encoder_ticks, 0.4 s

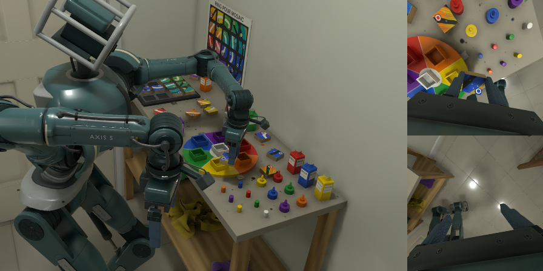R joints 1 130 6 102 131 -88 13, 361 -411 300, 0 0 -100, 0 -100 0, 110. L joints 92 36 -89 100 -89 91 54, 465 134 111, 1 -1 -100, -16 -99 1, 47. Torso joints 328. Base. Camera 513 -1056 923, -11 84 -53, 98 17 7
2064,3530,2116,3209,3537,1046,2196,110,3090,2459,1032,3184,1038,3082,2668,47,328,0,0,2048

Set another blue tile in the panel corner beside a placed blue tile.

2064,3530,2116,3210,3537,1047,2196,110,3119,2710,1042,3411,1076,3108,2739,39,328,0,0,2048
